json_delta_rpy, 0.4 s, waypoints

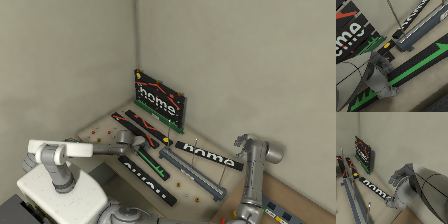R 701 -419 346, -2 37 -93, 90 41 15, 44, tips 14 21 134, 26 81 136, 7 82 135, -11 43 71. L 608 123 18, 0 0 -100, -97 23 0, 50, tips 13 -18 134, 25 -83 136, 6 -84 135, -11 -84 132. Base. Camera -131 -519 1270, 62 39 -68, 56 -83 4

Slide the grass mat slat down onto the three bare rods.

{"right": {"position": {"x": -21.5, "y": 70.9, "z": 51.3}, "rotation": {"roll": 2.3, "pitch": 5.8, "yaw": -17.8}, "grip": 0.32, "thumb": {"thumb_x": 0.1, "thumb_y": 1.5, "thumb_z": 0.0}, "index": {"index_x": 0.0, "index_y": -3.0, "index_z": 0.0}, "middle": {"middle_x": 0.0, "middle_y": -3.2, "middle_z": 0.0}, "ring": {"ring_x": 0.0, "ring_y": 0.0, "ring_z": 1.0}}, "left": {"position": {"x": 0.1, "y": 0.1, "z": 0.3}, "grip": 0.40, "thumb": {"thumb_x": 0.3, "thumb_y": -0.7, "thumb_z": 0.1}, "index": {"index_x": 0.0, "index_y": 5.2, "index_z": 0.0}, "middle": {"middle_x": 0.0, "middle_y": 8.2, "middle_z": 0.0}, "ring": {"ring_x": 0.0, "ring_y": 9.3, "ring_z": 0.0}}, "base": {"forward": 0.0, "left": 0.1, "turn_left": 0.0}}
